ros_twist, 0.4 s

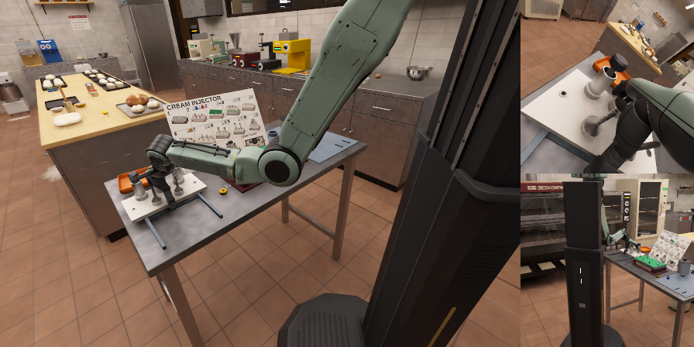R 696 -165 21, 0 -4 -100, 75 -66 3, 115, tips 20 -29 138, 27 145 136, 6 142 139, -16 142 135. Base. Camera 210 472 535, 16 -83 -53, -99 -15 -6

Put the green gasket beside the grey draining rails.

twist: {linear: {x: 0.000, y: 0.000, z: 0.042}, angular: {x: 0.00, y: 0.00, z: 0.00}}
gripper: {position: 0.115}
thumb: {thumb_x: 0.000, thumb_y: 0.000, thumb_z: 0.000}
index: {index_x: 0.000, index_y: -0.005, index_z: 0.005}
middle: {middle_x: 0.000, middle_y: 0.000, middle_z: 0.000}
ring: {ring_x: 0.000, ring_y: 0.000, ring_z: 0.000}
cmd_vel: {linear: {x: 0.000, y: 0.000}, angular: {z: 0.000}}
